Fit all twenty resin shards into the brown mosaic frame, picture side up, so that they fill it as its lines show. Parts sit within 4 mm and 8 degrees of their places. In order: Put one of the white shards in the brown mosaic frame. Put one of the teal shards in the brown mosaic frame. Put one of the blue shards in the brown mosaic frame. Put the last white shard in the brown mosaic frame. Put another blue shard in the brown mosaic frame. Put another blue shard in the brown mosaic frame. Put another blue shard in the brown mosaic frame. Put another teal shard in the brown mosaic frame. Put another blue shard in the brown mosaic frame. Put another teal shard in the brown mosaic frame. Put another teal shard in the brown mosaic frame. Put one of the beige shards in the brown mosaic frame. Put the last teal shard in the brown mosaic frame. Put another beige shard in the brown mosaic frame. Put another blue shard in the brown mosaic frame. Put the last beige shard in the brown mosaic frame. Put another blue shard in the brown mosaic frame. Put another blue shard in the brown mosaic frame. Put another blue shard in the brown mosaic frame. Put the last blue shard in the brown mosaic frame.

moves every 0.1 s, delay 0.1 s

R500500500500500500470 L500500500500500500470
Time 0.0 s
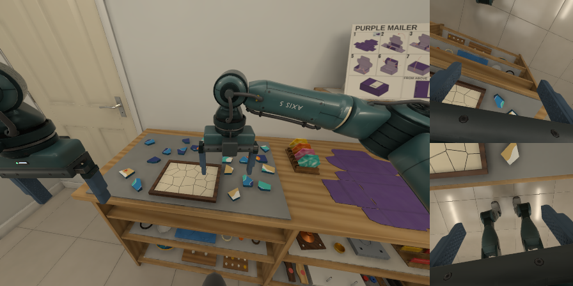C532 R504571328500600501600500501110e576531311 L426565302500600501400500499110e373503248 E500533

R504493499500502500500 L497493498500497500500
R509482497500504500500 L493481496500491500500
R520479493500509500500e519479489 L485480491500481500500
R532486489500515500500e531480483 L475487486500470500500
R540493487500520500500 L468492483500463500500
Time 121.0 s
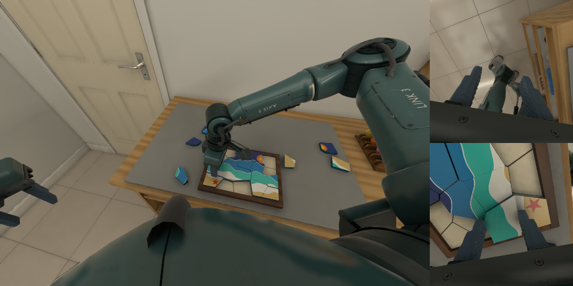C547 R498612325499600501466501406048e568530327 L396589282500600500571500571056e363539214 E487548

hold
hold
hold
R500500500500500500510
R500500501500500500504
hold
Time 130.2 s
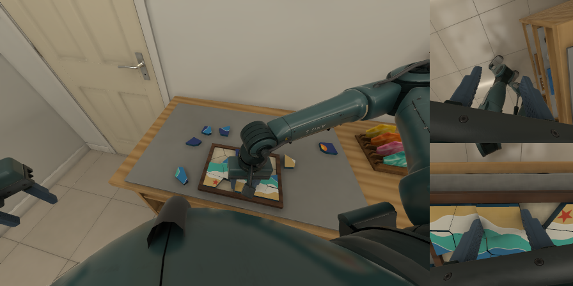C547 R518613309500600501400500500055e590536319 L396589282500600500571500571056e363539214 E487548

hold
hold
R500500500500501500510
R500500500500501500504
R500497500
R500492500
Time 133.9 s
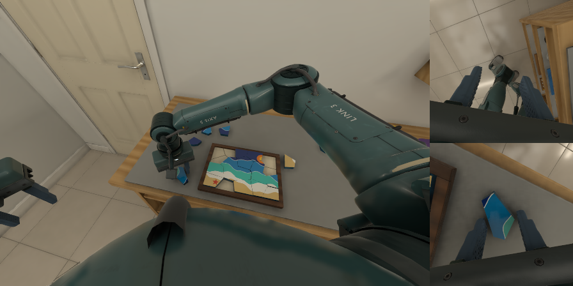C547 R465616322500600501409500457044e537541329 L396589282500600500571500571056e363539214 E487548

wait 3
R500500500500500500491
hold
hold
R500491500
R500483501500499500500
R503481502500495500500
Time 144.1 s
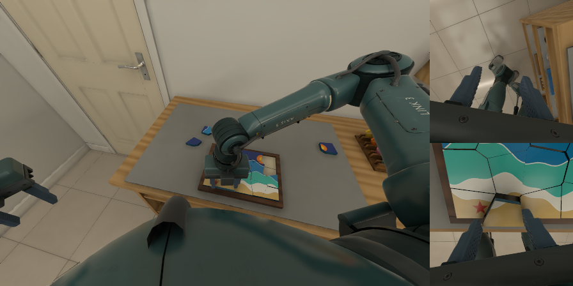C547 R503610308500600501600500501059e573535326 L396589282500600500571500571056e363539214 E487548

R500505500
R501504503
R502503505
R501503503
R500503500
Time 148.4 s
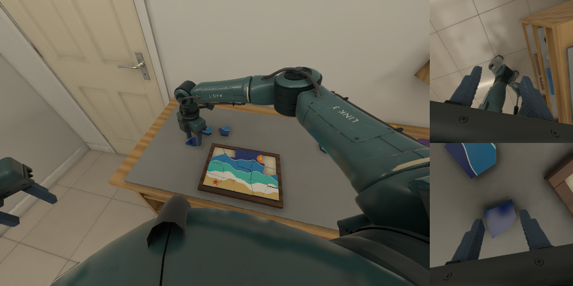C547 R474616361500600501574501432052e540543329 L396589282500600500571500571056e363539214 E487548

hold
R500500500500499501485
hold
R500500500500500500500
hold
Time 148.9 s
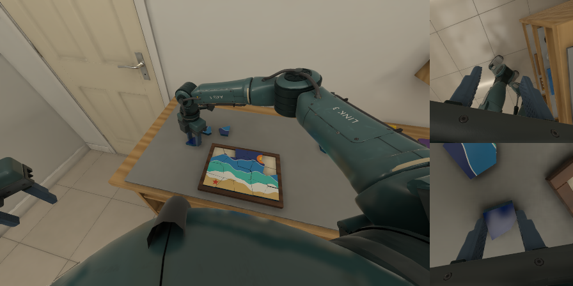C547 R474616361499600501574501433043e540543329 L396589282500600500571500571056e363539214 E487548

hold
R500500500500500500491
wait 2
R500491500
R501483500500501500500
R505481498500504500500
R511484495499509500500
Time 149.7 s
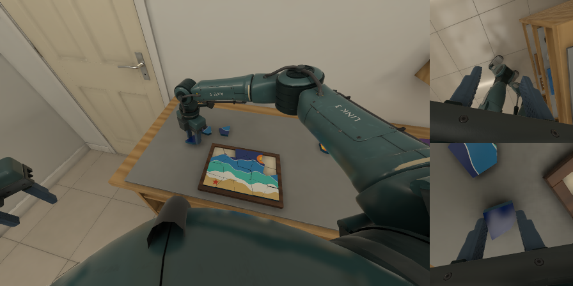C547 R474611361499600501573502432042e542540329 L396589282500600500571500571056e363539214 E487548

R522488491499518500500
R531494486500526500500
R540497483500533500500
R544499481499537500500
R543500481499536500500
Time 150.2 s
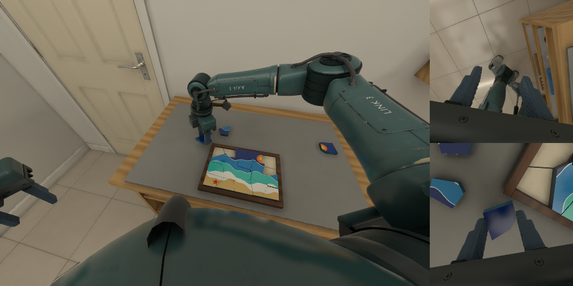C547 R490607354499600501535502406042e563535329 L396589282500600500571500571056e363539214 E487548

R539500483499533499500
R533502486499527499500
R525504489500521500500
R516504493500515500500
R510502496500509500500
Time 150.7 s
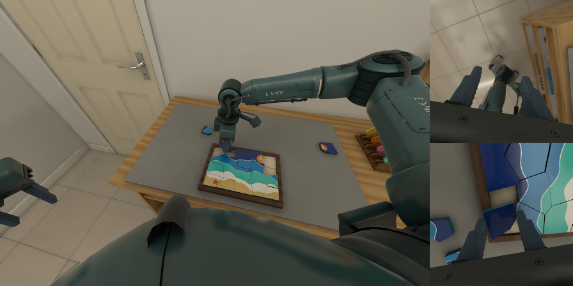C547 R508608346499600501484501401042e579535324 L396589282500600500571500571056e363539214 E487548

R505502498
R501502499
hold
hold
hold
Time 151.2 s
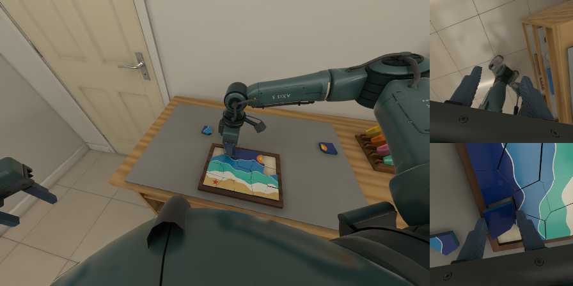C547 R510609345499600501478501402042e580535324 L396589282500600500571500571056e363539214 E487548

R500501500
R500503500
R500505500500500499500
R500505500
R501504498
R501503496
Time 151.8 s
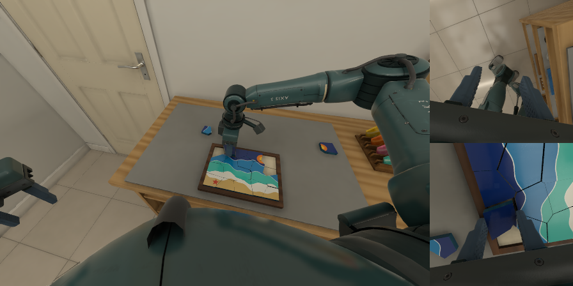C547 R510611345500600501478501402042e579536324 L396589282500600500571500571056e363539214 E487548

R501503497
R500503499
R500503501
hold
hold
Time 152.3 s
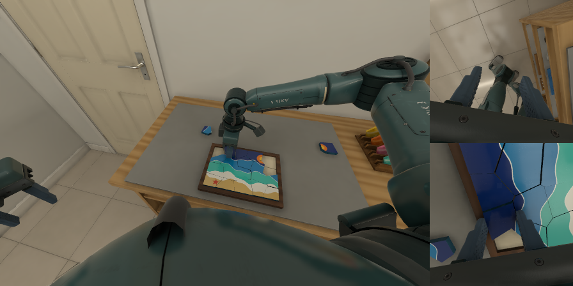C547 R510612345500600501478501402042e580537324 L396589282500600500571500571056e363539214 E487548

hold
R500500500500500500510
R500500500500500500504
R500497500
R500492500
R498489503500501500509
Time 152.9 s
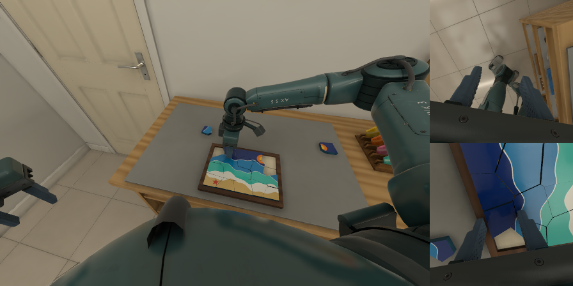C547 R510611345500600501478501402046e580536324 L396589282500600500571500571056e363539214 E487548

R495491507
R490494516500503500500
R483496526500505500500
R478498535500506500500e470499509
R474500540500507500500
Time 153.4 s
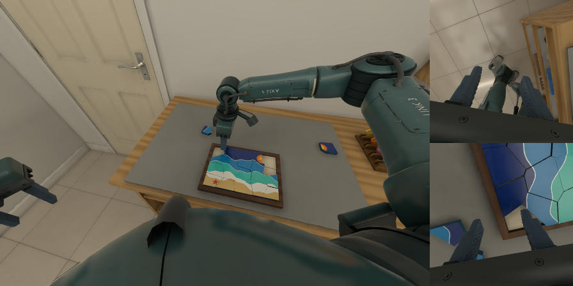C547 R504607354500600501473501404055e574535326 L396589282500600500571500571056e363539214 E487548

R472500542500508500500
R474501540500507501500
R478503535501506501500
R482506527501505500500
R487508520501504500500
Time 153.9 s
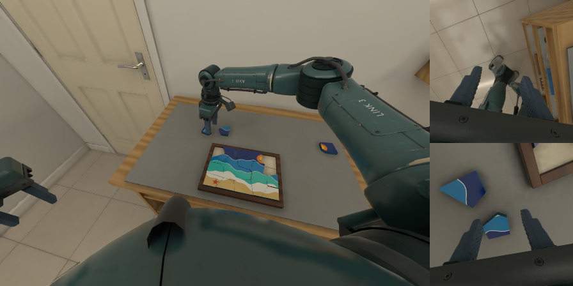C547 R490608376499600500460500409055e548540330 L396589282500600500571500571056e363539214 E487548

R492508513
R496506507501501500500
R499504503
R500503501
hold
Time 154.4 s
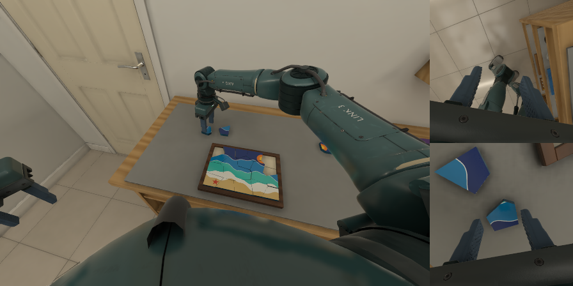C547 R488611379499600501458500409055e543543329 L396589282500600500571500571056e363539214 E487548

hold
hold
R500504500
R500508500
R500510500
R500508500
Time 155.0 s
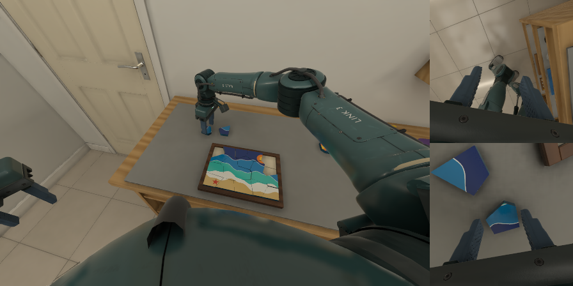C547 R488614380499600501457501409055e542544329 L396589282500600500571500571056e363539214 E487548

R500505499
R500503500
hold
hold
R500500500500500500486
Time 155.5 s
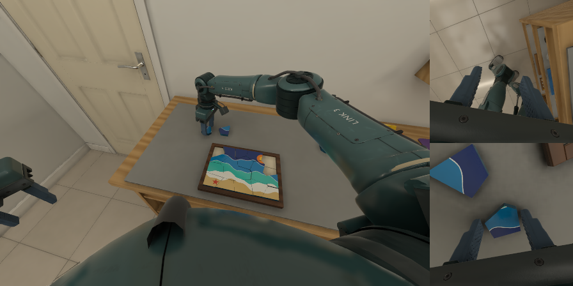C547 R488616380499600501458501409055e542545329 L396589282500600500571500571056e363539214 E487548

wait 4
R500500500500500500492
hold
hold
R500491500
R501483499500501500500
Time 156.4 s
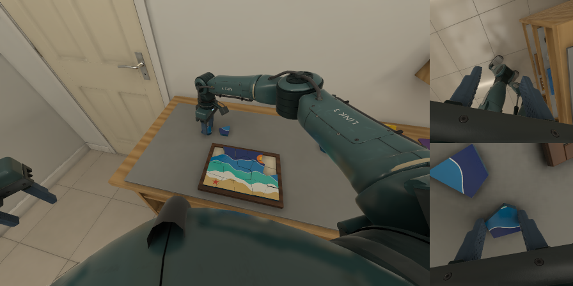C547 R488615379499600501458501409046e542545329 L396589282500600500571500571056e363539214 E487548

R505481495500504500500
R511484489500509500500
R522490479499517500500
R532494469499525500500
R540497461500531500500
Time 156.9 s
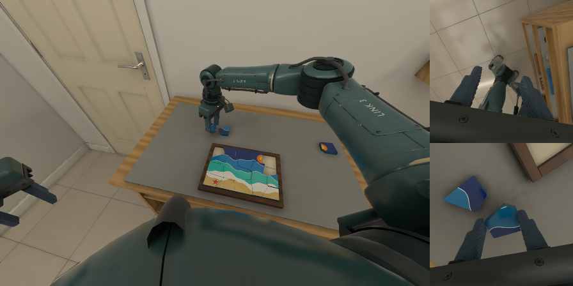C547 R497607370499600501436500423046e559537329 L396589282500600500571500571056e363539214 E487548

R545499456499535500500
R547500454499537500500e556489483
R547500454499537499500e554489478
R547499453499537500500
R547500454499537500500
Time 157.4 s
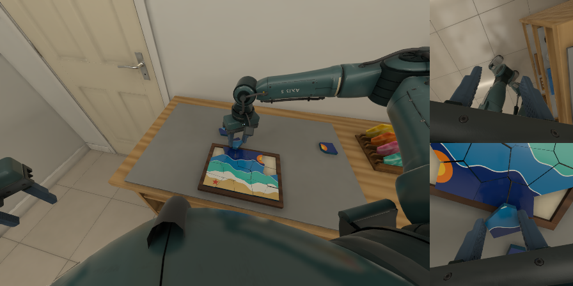C547 R522607346499600501402499481046e590532319 L396588282500600500571500571056e363539214 E487548

R544500457499535500500
R540500461499531499500
R533501468499526499500
R525503475499520500500
R517504483500513500500
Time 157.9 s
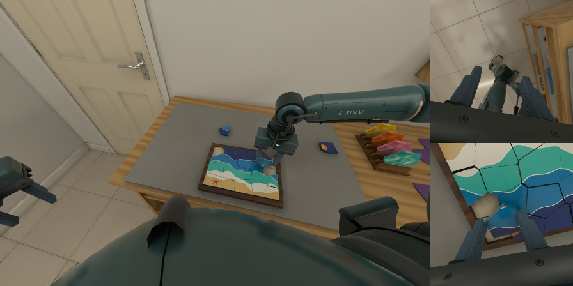C547 R542607326499600501406499535046e611535301 L396588282500600500571500571056e363539214 E487548

R510504490500508499500
R505503496
hold
R500501500500500500500
hold
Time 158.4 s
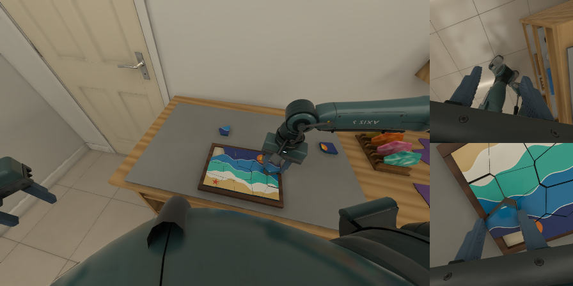C547 R545609323500600501409500542046e614536298 L396588282500600500571500571056e363539214 E487548

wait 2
R500501501
R500503501e500497501
R500504500
R500505500
R498504498
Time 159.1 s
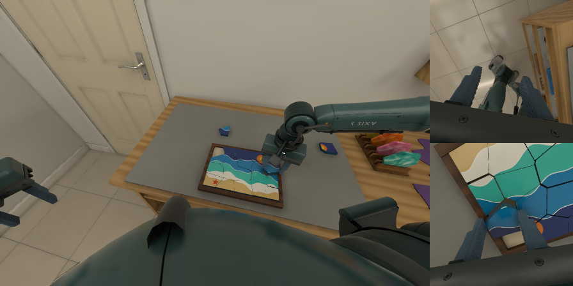C547 R545610324500600501409500542046e613536299 L396589282500600500571500571056e363539214 E487548

R496503497500500501500
R497503498
R500503499
R501502500
R500501500
